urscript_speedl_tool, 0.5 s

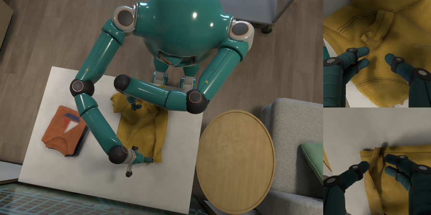R -84 1108 -12, 37 92 -9, -91 38 16, 26, tips 0 -22 145, 12 21 147, -12 21 146. L -105 1110 266, 24 97 -10, -47 3 -88, 26, tips 0 22 146, 12 -21 147, -12 -21 146. Base. Camera 1179, -1 98 21, 100 1 0

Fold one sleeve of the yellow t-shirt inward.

speedl(in_tool([0.013, 0.004, -0.013, -0.21, 0.00, 0.00]), a=5) # right
rq_move(203) # right
set_thumb([0.000, 0.000, 0.000]) # right
set_index([0.000, 0.000, 0.000]) # right
set_middle([0.000, 0.000, 0.000]) # right
speedl(in_tool([-0.002, 0.022, -0.012, -0.07, -0.13, 0.57]), a=5) # left
rq_move(202) # left
set_thumb([0.000, 0.000, 0.000]) # left
set_index([0.000, 0.000, 0.000]) # left
set_middle([0.000, 0.000, 0.000]) # left
set_base([0.000, 0.000, 0.000])
